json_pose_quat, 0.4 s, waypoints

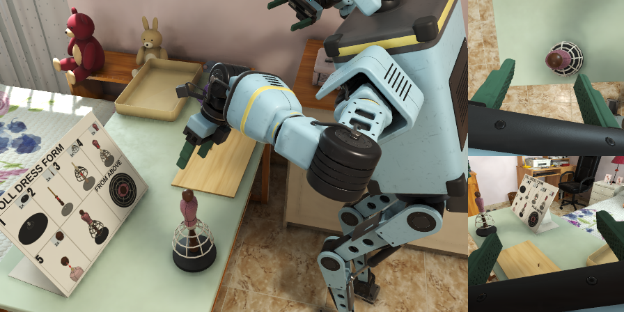R 440 -181 398, 43 90 -7, 88 -40 27, 110. L 359 489 353, 35 27 -90, -6 -95 -31, 69. Base. Camera -107 1126 1040, 37 -66 -66, -88 -48 -2
{"right": {"position": [0.440, -0.181, 0.398], "rotation": [0.282, -0.562, -0.468, -0.622], "gripper": 0.110}, "left": {"position": [0.359, 0.489, 0.353], "rotation": [0.148, -0.973, 0.057, -0.169], "gripper": 0.069}, "base": [0.000, 0.000, 0.000]}

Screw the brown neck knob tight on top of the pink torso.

{"done": true}
